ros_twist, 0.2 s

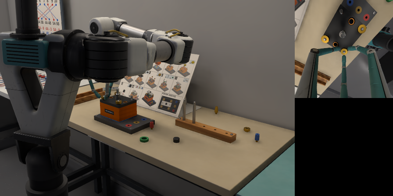R 496 74 112, 0 0 -100, -97 26 0, 30, tips 0 -22 200, 19 11 200, -18 11 199. Base. Camera -668 -609 532, 88 36 -31, 38 -92 -1

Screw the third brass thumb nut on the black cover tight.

twist: {linear: {x: 0.002, y: -0.002, z: -0.003}, angular: {x: 0.00, y: 0.01, z: 1.97}}
gripper: {position: 0.030}
thumb: {thumb_x: 0.000, thumb_y: 0.000, thumb_z: 0.000}
index: {index_x: 0.000, index_y: 0.000, index_z: 0.000}
middle: {middle_x: 0.000, middle_y: 0.000, middle_z: 0.000}
cmd_vel: {linear: {x: 0.000, y: 0.000}, angular: {z: 0.00}}
